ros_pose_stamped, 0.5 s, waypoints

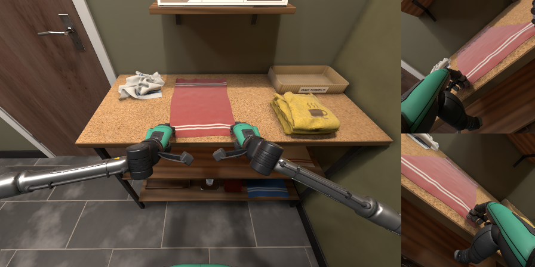R 530 -123 800, 34 1 -94, 94 6 34, 73, tips 15 3 124, 21 91 126, 4 91 125, -13 91 122, -27 89 109. L 523 108 799, 34 -2 -94, -94 7 -34, 73, tips 15 -3 124, 21 -91 125, 4 -91 125, -13 -91 122, -27 -93 108. Base. Head 0 38. Camera 157 0 1257, 68 0 -74, 0 -100 0
right_pose: {position: {x: 0.5303, y: -0.1231, z: 0.8001}, orientation: {x: 0.675, y: 0.718, z: 0.122, w: 0.119}}
right_gripper: {position: 0.0728}
right_thumb: {thumb_x: 0.0150, thumb_y: 0.0030, thumb_z: 0.1242}
right_index: {index_x: 0.0206, index_y: 0.0906, index_z: 0.1255}
right_middle: {middle_x: 0.0040, middle_y: 0.0910, middle_z: 0.1255}
right_ring: {ring_x: -0.0126, ring_y: 0.0910, ring_z: 0.1217}
right_little: {little_x: -0.0267, little_y: 0.0892, little_z: 0.1091}
left_pose: {position: {x: 0.5227, y: 0.1080, z: 0.7993}, orientation: {x: -0.671, y: 0.721, z: -0.127, w: 0.120}}
left_gripper: {position: 0.0732}
left_thumb: {thumb_x: 0.0152, thumb_y: -0.0029, thumb_z: 0.1241}
left_index: {index_x: 0.0209, index_y: -0.0907, index_z: 0.1253}
left_middle: {middle_x: 0.0039, middle_y: -0.0914, middle_z: 0.1253}
left_ring: {ring_x: -0.0126, ring_y: -0.0910, ring_z: 0.1215}
left_little: {little_x: -0.0272, little_y: -0.0930, little_z: 0.1078}
base: {forward: 0.0000, left: 0.0000, turn_left: 0.000}
head: {pan: 0.000, tilt: 0.661}

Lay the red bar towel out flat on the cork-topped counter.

right_pose: {position: {x: 0.5330, y: -0.1219, z: 0.8174}, orientation: {x: 0.675, y: 0.718, z: 0.121, w: 0.119}}
right_gripper: {position: 0.0723}
right_thumb: {thumb_x: 0.0150, thumb_y: 0.0031, thumb_z: 0.1242}
right_index: {index_x: 0.0216, index_y: 0.0907, index_z: 0.1255}
right_middle: {middle_x: 0.0040, middle_y: 0.0904, middle_z: 0.1247}
right_ring: {ring_x: -0.0126, ring_y: 0.0912, ring_z: 0.1217}
right_little: {little_x: -0.0275, little_y: 0.0928, little_z: 0.1076}
left_pose: {position: {x: 0.5263, y: 0.1064, z: 0.8163}, orientation: {x: -0.671, y: 0.721, z: -0.126, w: 0.119}}
left_gripper: {position: 0.0725}
left_thumb: {thumb_x: 0.0153, thumb_y: -0.0030, thumb_z: 0.1241}
left_middle: {middle_x: 0.0038, middle_y: -0.0907, middle_z: 0.1254}
left_ring: {ring_x: -0.0126, ring_y: -0.0905, ring_z: 0.1214}
left_little: {little_x: -0.0271, little_y: -0.0932, little_z: 0.1077}
base: {forward: -0.0001, left: 0.0000, turn_left: 0.000}
